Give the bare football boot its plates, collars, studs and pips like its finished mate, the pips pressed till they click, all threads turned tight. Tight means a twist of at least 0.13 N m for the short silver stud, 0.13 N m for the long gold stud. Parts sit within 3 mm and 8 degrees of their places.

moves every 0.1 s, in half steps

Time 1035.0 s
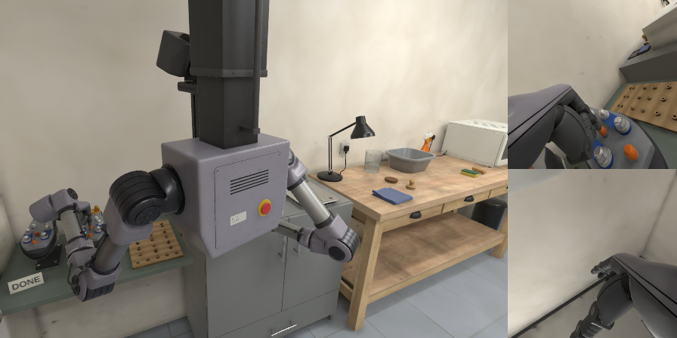C520 R526607543553432550415459534096t515488623i526605624m505606625r484606622l460602603e577636450 L343655504502594534494534406000t521456580i520454624m505457574r489460566l473463560e394646415

L501514497
L502520495i500499500
L502526492
L504532491
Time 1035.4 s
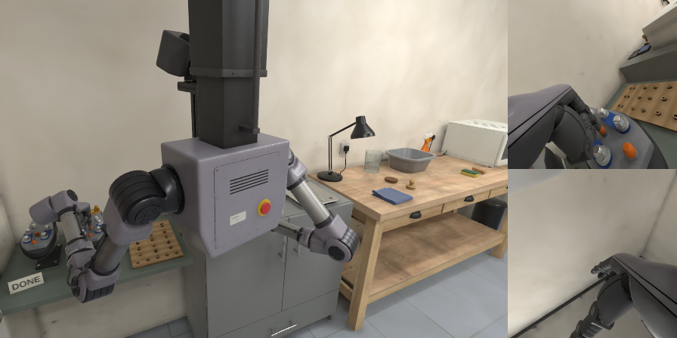C520 R526607543553432550415459534096t515488623i526605624m505606625r484606622l460602603e577636450 L343655504502593535494536407000t521456580i520454624m505457574r489460566l473463560e395647414

L506532490
L506532490i500499500
hold
L505532493i500499500
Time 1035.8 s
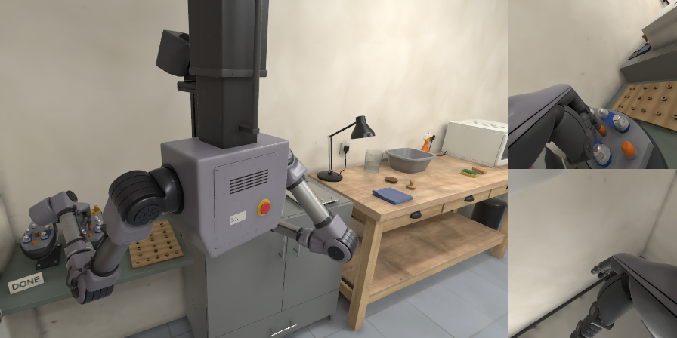C520 R525607543553432550415459534096t515488623i526605624m505606625r484606622l460602603e577636450 L343655503502593536494536407000t521456580i520453624m505457574r489460566l473463560e395647413

hold
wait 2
L506532494i500499500
L506532499
L506532494i500498500
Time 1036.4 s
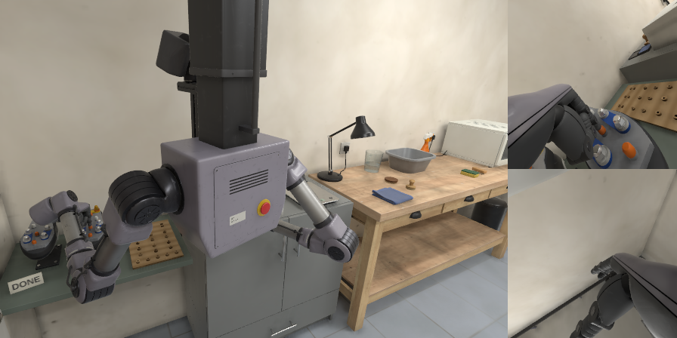C520 R525607543553432550415459534096t515488623i526605624m505606625r484606622l460602603e577636450 L343656504502593536494536407000t521456580i520453624m505457574r489460566l473463560e395647414

hold
L509530491
L511530494
hold
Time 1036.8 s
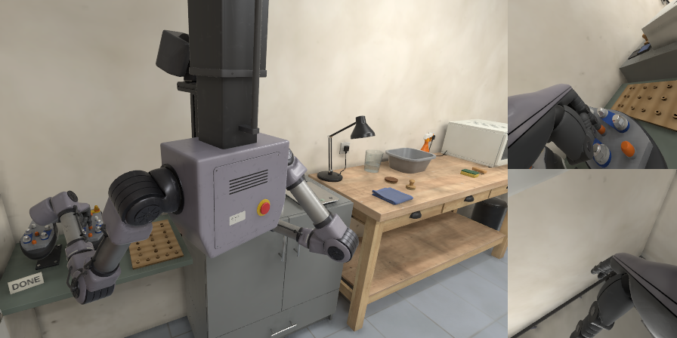C520 R525607543553432550415459534096t515488623i526605624m505606625r484606622l460602603e577636450 L343656503501593536494536407000t521456580i520453624m505457574r489460566l473463560e395647413

L507530496i500498500
Li500497500
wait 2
Li500496501
hold
Li500495501
Li500495501
Li501494501
L507528496i501493501
L504516498
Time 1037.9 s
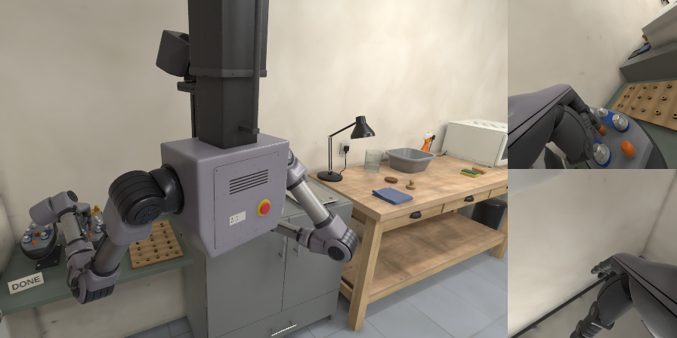C520 R525607543553432550415459534096t515488623i526605624m505606625r484606622l460602603e577636450 L343656503501593536494536407000t521456580i520453625m505457574r489460566l473463560e395647414

L502502499i501493502
L501492502i501493502
L499484507i501491502
L496480523i500495501
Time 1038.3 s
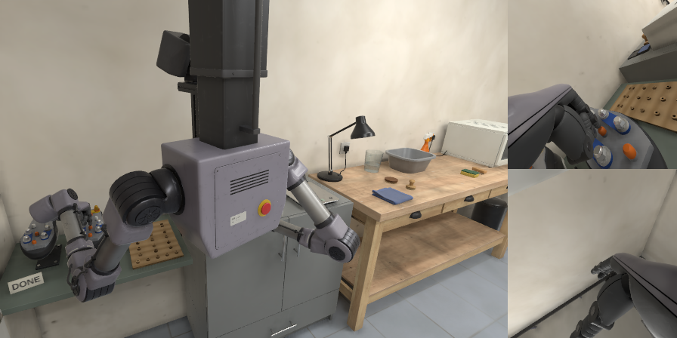C520 R526607543553432550415459534096t515488623i526605624m505606625r484606622l460602603e577636450 L343654504502594534494534406000t521456580i521449626m505457574r489460566l473463560e394646415

L492482539i500502499
L489490559i500504499
L488496573
L491506567
